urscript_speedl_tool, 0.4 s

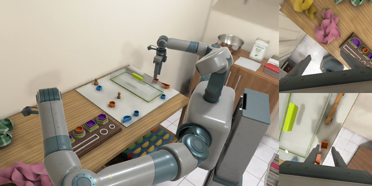R 232 953 1592, 0 100 0, 42 0 91, 52. L -239 797 680, 1 100 0, -13 0 99, 128. Base. Camera 1023, 6 58 81, 99 -11 0

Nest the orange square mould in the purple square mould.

speedl(in_tool([0.001, -0.004, 0.001, 0.00, 0.00, 0.00]), a=5) # right
rq_move(151) # right
speedl(in_tool([0.000, 0.000, 0.000, 0.00, 0.00, 0.00]), a=5) # left
rq_move(0) # left
set_base([0.000, 0.000, 0.000])
